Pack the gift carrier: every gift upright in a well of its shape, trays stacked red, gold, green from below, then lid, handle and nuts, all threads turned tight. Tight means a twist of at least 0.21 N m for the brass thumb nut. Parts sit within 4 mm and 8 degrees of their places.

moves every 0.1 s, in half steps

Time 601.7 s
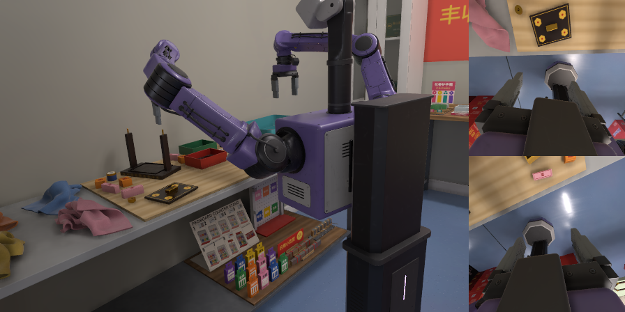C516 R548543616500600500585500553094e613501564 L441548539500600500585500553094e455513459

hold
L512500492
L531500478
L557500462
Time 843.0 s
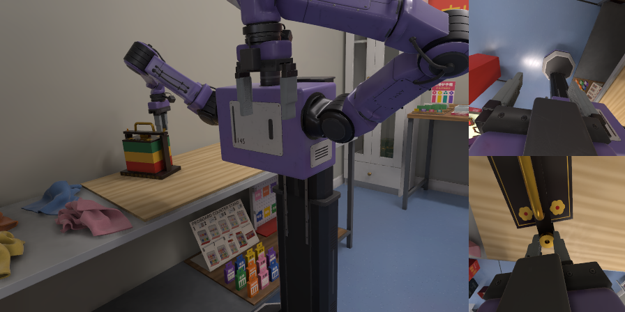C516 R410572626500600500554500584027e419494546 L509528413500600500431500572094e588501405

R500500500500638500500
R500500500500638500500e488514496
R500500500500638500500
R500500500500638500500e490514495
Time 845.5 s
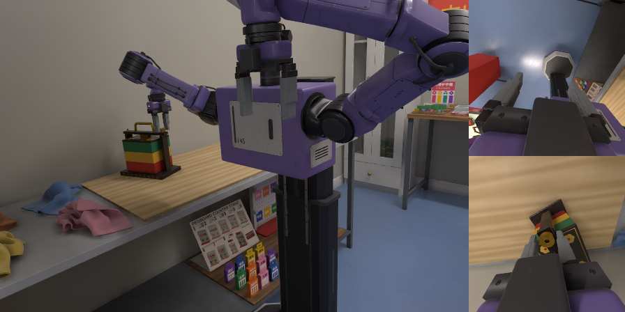C516 R410572626500600500429500430039e415501544 L509528413500600500431500572094e588501405

R500500500500492500500
R500500500500456500500
R500500500500414500500e503496501
R502500499500382500500
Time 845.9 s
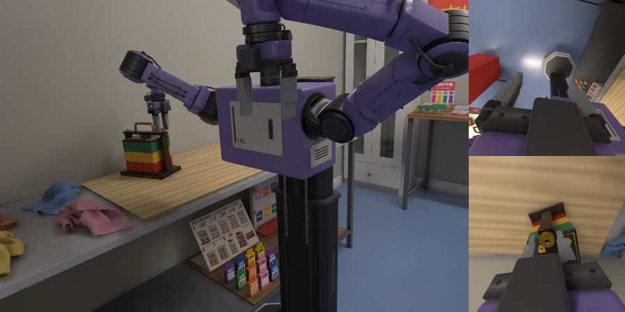C516 R410572626500600500451500413039e415500544 L509528413500600500431500572094e588501405

R502500499500368500500e503496501
R500500500500364500500
R500500500500362500500e501496502
R500500500500362500500
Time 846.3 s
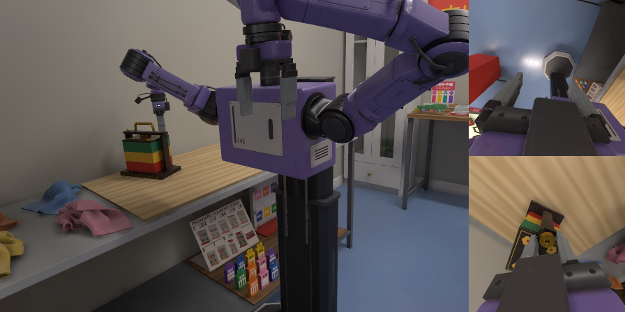C516 R410572626500600500526500403039e416499544 L509528413500600500431500572094e588501405

R500500500500362500500e503496501
R500500500500362500500
R500500500500362500500e504496502
R500498500500362500500
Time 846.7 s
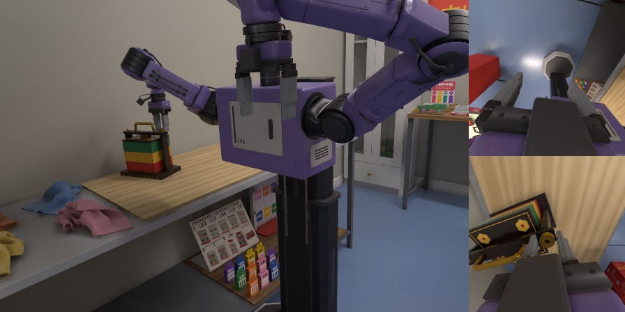C516 R410572626500600500587500450039e416498544 L509528413500600500431500572094e588501405

R500500500500362500500e504494502
R500500500500362500500
R500500500500362500500e507492503
R500500500500362500500
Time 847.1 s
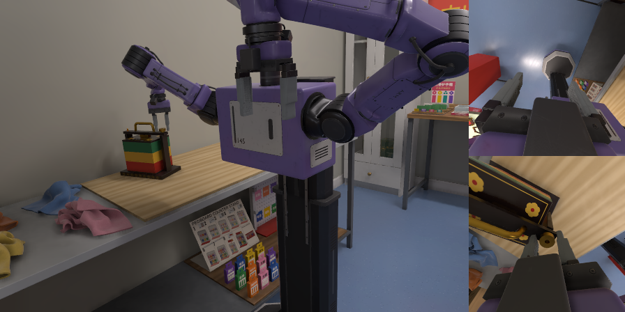C516 R410572626499600500596501526039e417497545 L509528413500600500431500572094e588501405

R500500500500362500500e507490503
R500500500500362500500
R500500500502362499500e508490502
R500500500500362500500
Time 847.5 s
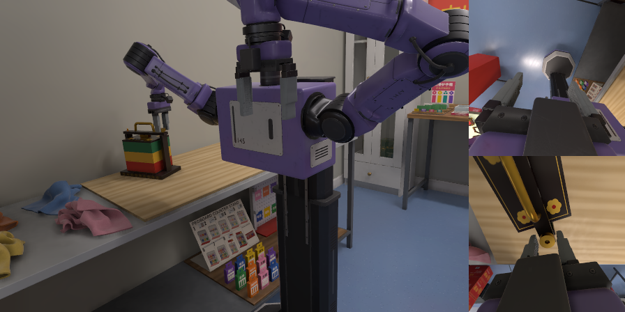C516 R410572626500600500549500587039e419495546 L509528413500600500431500572094e588501405

R502498499502364499500e511488503
R500498500500364500500
R500500500500362500500e511486503
R500500500500362500500
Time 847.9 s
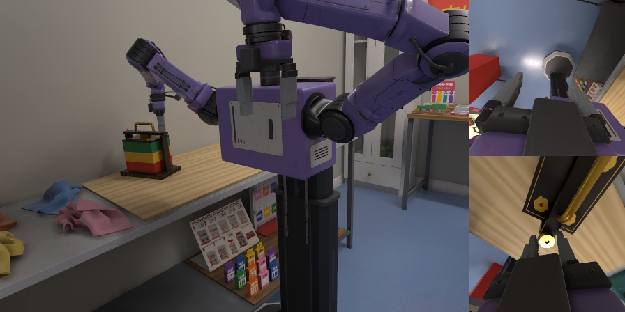C516 R410572626500600500474500596039e421492547 L509528413500600500431500572094e588501405

R500500500500362500500e513484506
R500500500502362499500
R500500500501362502500e519482507
R502500499501362502500
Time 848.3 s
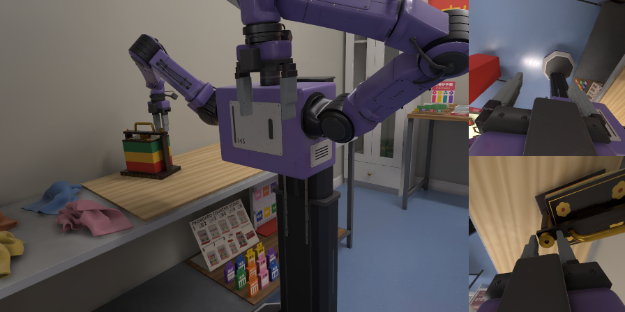C516 R410572626500600500413500549039e424489548 L509528413500600500431500572094e588501405

R502500499500370500500e521480511
R500500500500406500500
hold
hold
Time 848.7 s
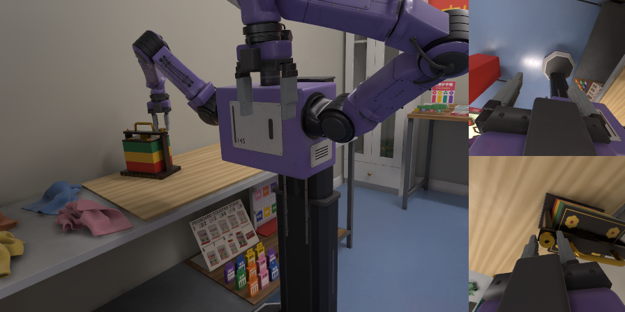C516 R410572626500600500400500501039e427486550 L509528413500600500431500572094e588501405

hold
hold
R502500499500500500461
hold
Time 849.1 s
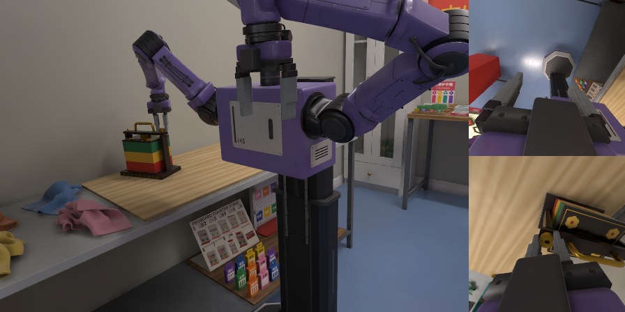C516 R410572626500600500400500501027e427486550 L509528413500600500431500572094e588501405

R500500500
hold
R500500500500508500500
R500500500500544500500
R500500500500588500500e481518488
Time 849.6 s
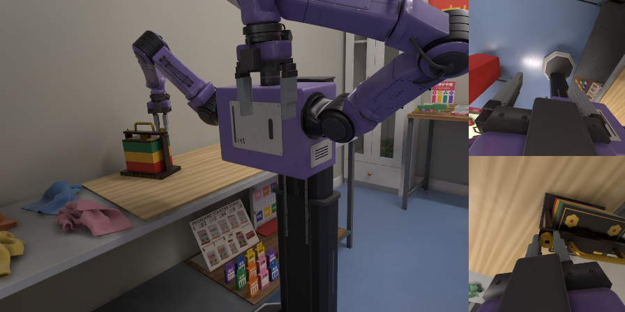C516 R410572626500600500401500512027e427486550 L509528413500600500431500572094e588501405

R500500500500622500500
R500500500500636500500e474526485
R500500500500638500500
R500500500500638500500e479522489
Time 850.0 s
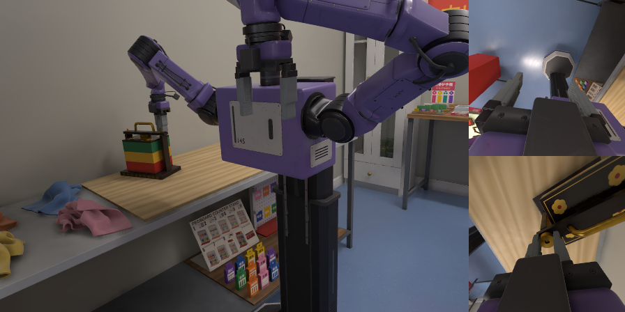C516 R410572626500600500436500577027e423490548 L509528413500600500431500572094e588501405

R500500500500640500500
R500500500500640500500e483520492
R500500500500640500500
R500500500500640500500e484520493
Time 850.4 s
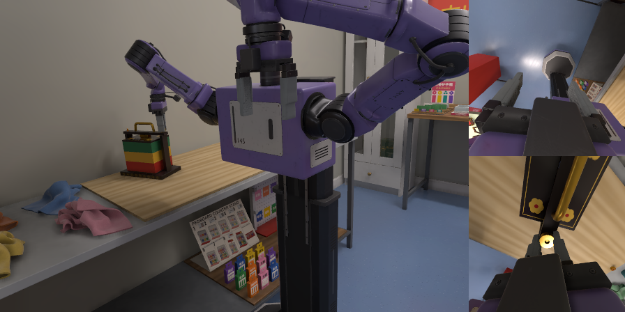C516 R410572626500600500510500599027e420493546 L509528413500600500431500572094e588501405

R500500500500640500500
R500500500500640500500e485518495
R500500500500640500500
R500500500500640500500e489514497
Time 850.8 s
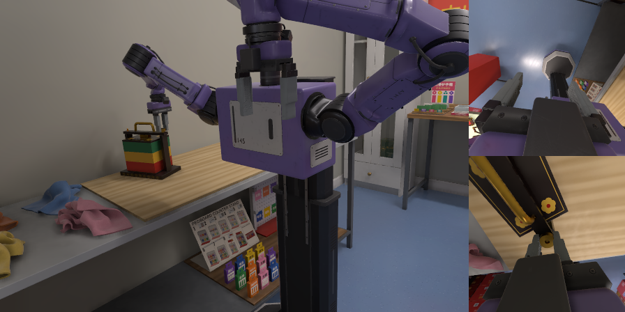C516 R410572626500600500579500562027e418496545 L509528413500600500431500572094e588501405

R500500500498640501500
R500500500498640501500e492514498
R500500500498640501500
R500500500498636501500e492512498
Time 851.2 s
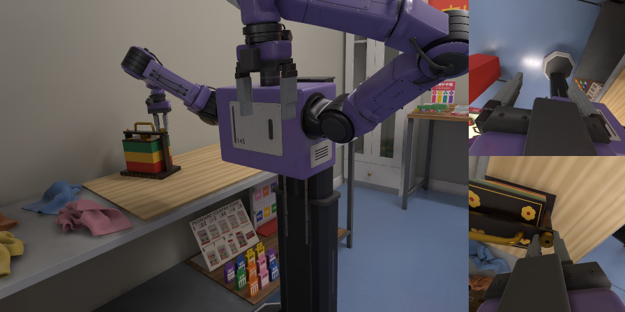C516 R410572626500600500599500487027e417498545 L509528413500600500431500572094e588501405

R500500500500610500500
R500500500500580500500
R500500500500556500500
R500500500500546500500
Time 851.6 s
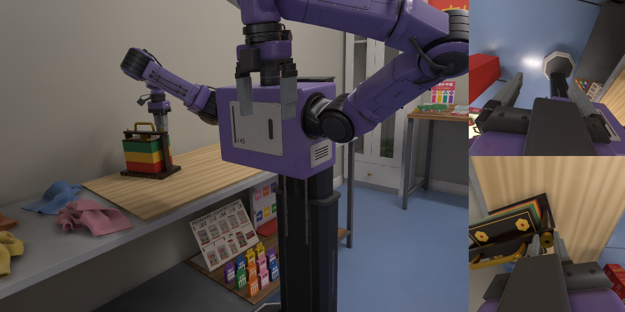C516 R410572626500600500582500443027e416499545 L509528413500600500431500572094e588501405

R500500500500544500500
R500498500500542500500e497506499
R500498500500542500500
R500498500500542500500
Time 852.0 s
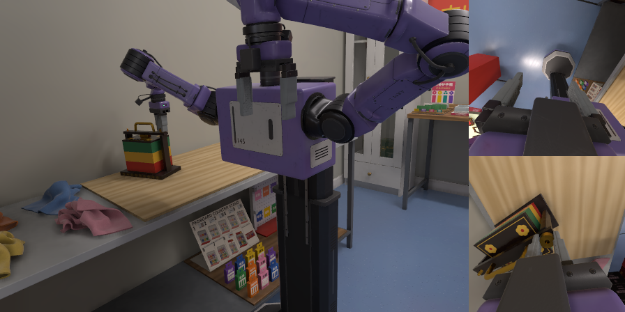C516 R410572626500600500566500425027e416499544 L509528413500600500431500572094e588501405

R500498500500542500500
R500498500500542500500
R500498500500542500500
R500498500500542500500e496504500
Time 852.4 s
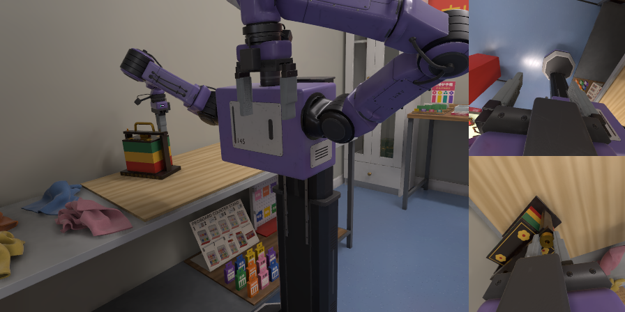C516 R410572626500600500546500411027e416499544 L509528413500600500431500572094e588501405

R500498500500534500500
R500498500500526500500
R500500500500494500500
hold
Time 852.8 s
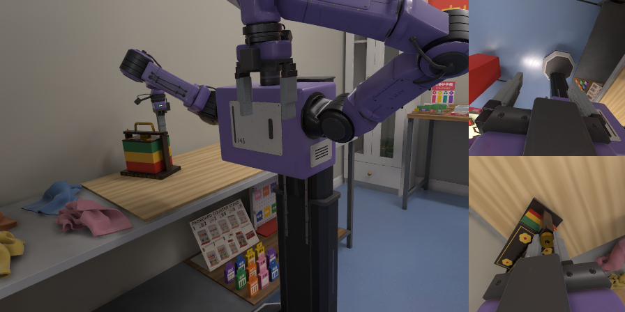C516 R410572626500600500537500407027e415500544 L509528413500600500431500572094e588501405

hold
hold
hold
R500500500500524500500
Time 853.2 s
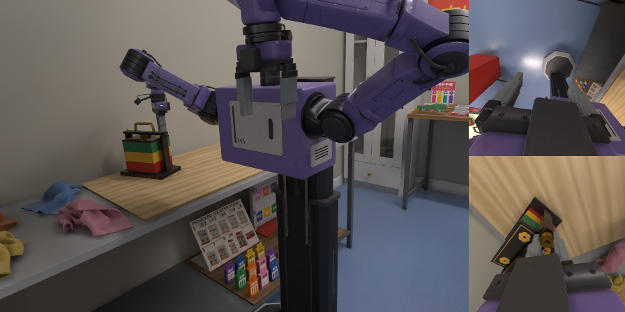C516 R410572626500600500541500409027e416499544 L509528413500600500431500572094e588501405

R500500500500546500500
R500500500500546500500
hold
R500500500500512500500
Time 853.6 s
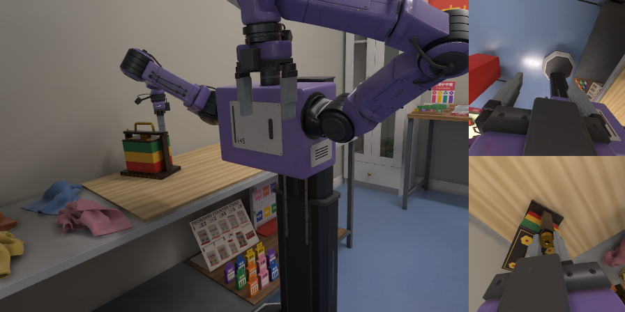C516 R410572626500600500522500402027e416499544 L509528413500600500431500572094e588501405

hold
hold
hold
R500500500500504500511
hold
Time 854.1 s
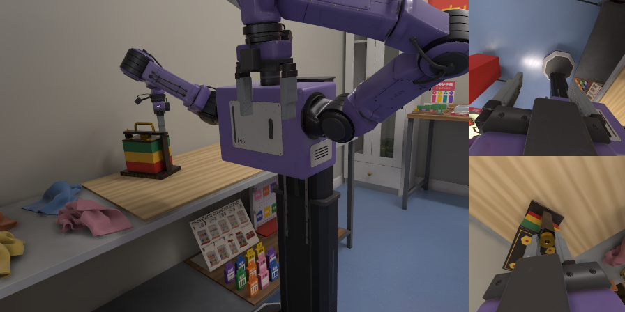C516 R410572626500600500521500402038e416499545 L509528413500600500431500572094e588501405

hold
hold
hold
hold
R502476499e502498496
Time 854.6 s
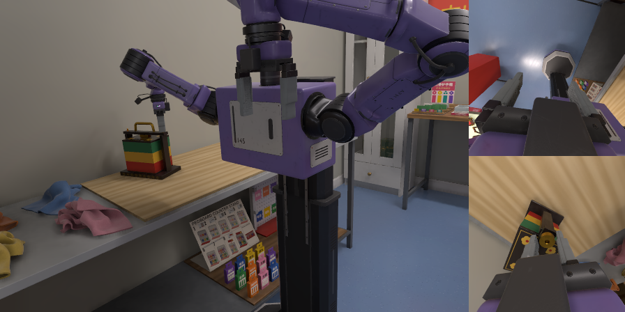C516 R410572626500600500520500402038e416499545 L509528413500600500431500572094e588501405

R506458501500498500500
R528452511500492500500
R551470522500488500500
R558512525500486500500
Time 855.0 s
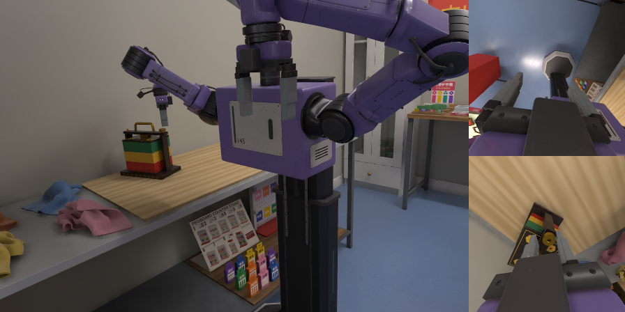C516 R415566628500600500524500403038e417497545 L509528413500600500431500572094e588501405

R546554521500486500512e487518529
R526574512500486500500e481526523
R510570505500488500500
R504544502
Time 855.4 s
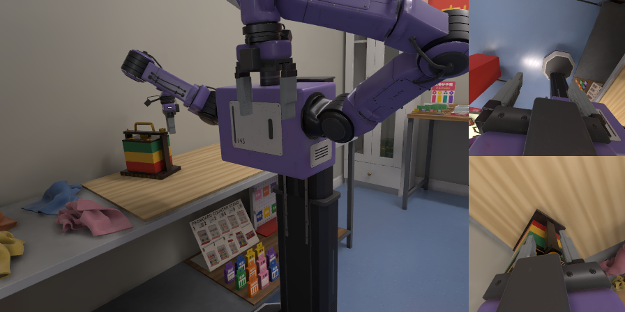C516 R420577630500600500531500405050e415500549 L509527413500600500431500572094e588501405

R502522499
hold
hold
R500500500
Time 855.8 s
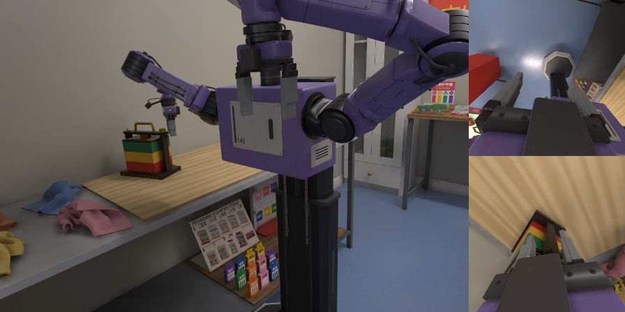C516 R420578630500600500532500405050e414501550 L509528413500600500431500572094e588501405

hold
B498500500
B492500500
B483500500
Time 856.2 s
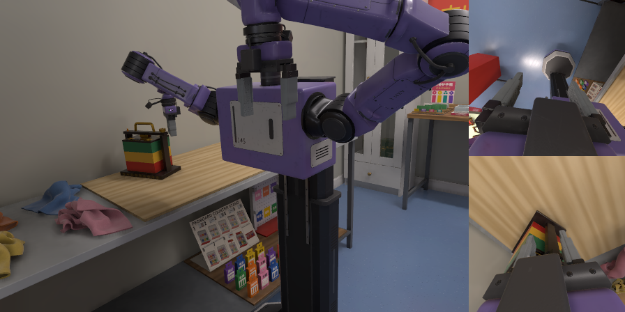C516 R421578631500600500532500405050e415501551 L510528414500600500431500572094e589501406

B473500500
B463500500
B454500500
B447500500
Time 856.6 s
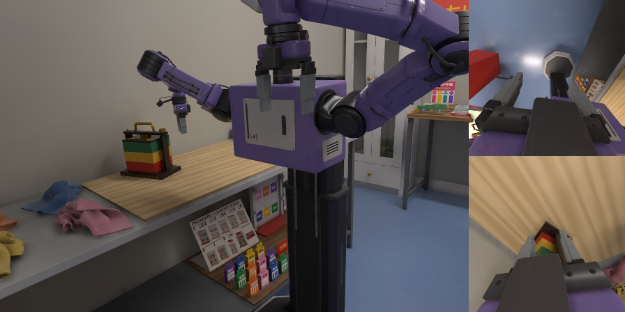C516 R433578643500600500532500405050e425501560 L522528425500600500431500572094e599501416

B441500500
B436500500
B431500500
B428500500
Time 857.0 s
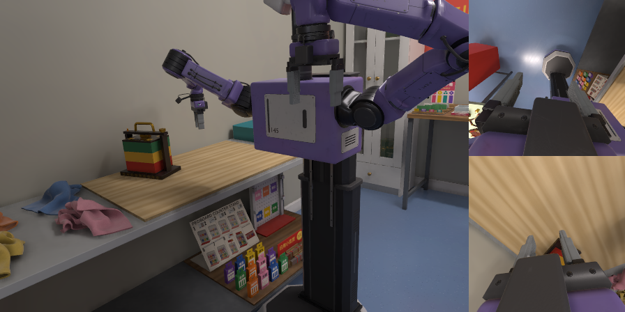C516 R452578661500600500532500405050e444501578 L541528444500600500431500572094e617501433

B426500500
B426500500
B427500500
B429500501
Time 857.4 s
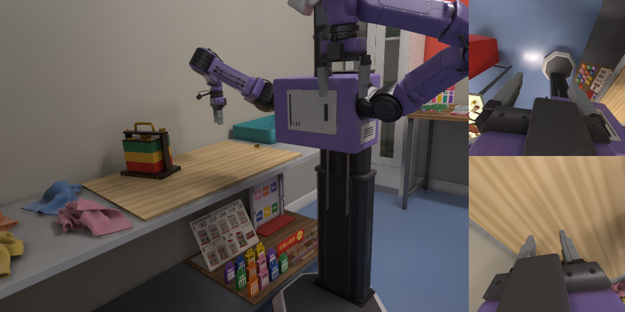C516 R474578682500600500532500405050e466501599 L563527465500600500431500572094e639501454

B433500501
B437500500
B443500500
B450500500
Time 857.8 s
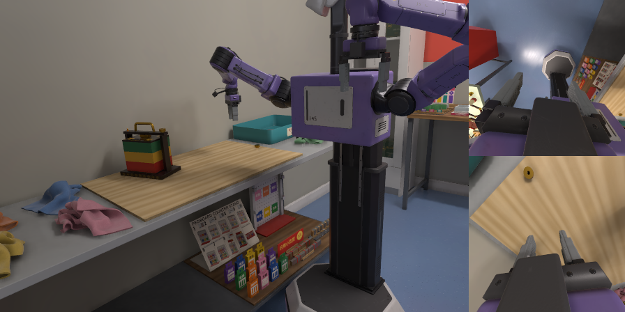C516 R492578700500600500532500405050e485501617 L582527482500600500431500572094e658501472

B458500500
B467500500
B476500500
B485500500
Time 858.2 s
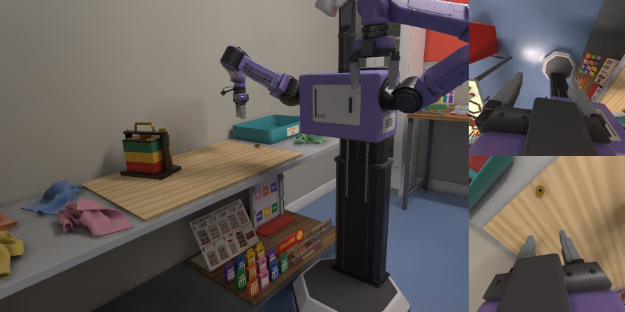C516 R501578708500600500532500405050e495501627 L591527491500600500431500572094e668501482

hold
hold
hold
hold
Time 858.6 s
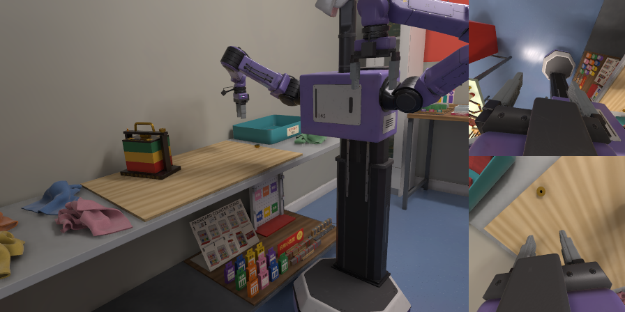C516 R501578708500600500532500405050e496501628 L591528491500600500431500572094e669501484

hold
hold
hold
hold
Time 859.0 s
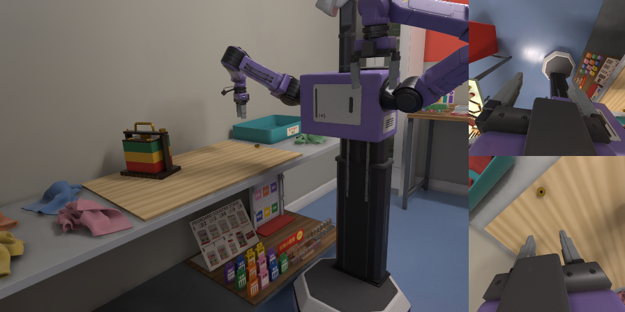C516 R501578709500600500532500405050e496501628 L591528491500600500431500572094e669501484

hold
hold
hold
R515522505500494500500
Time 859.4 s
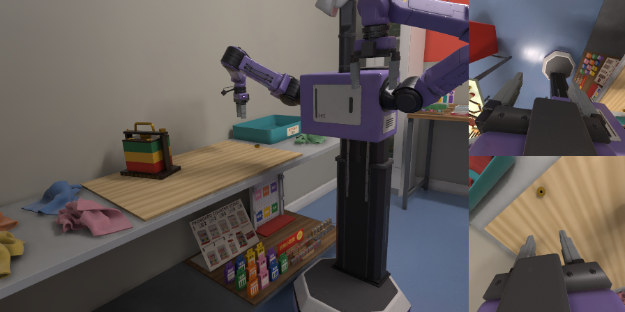C516 R501578709500600500532500405050e496501628 L591528491500600500431500572094e669501484

R531546512500488500500
R551576518500482500500
R564594524500476500500e486532558
R571604527500474500500e487538567
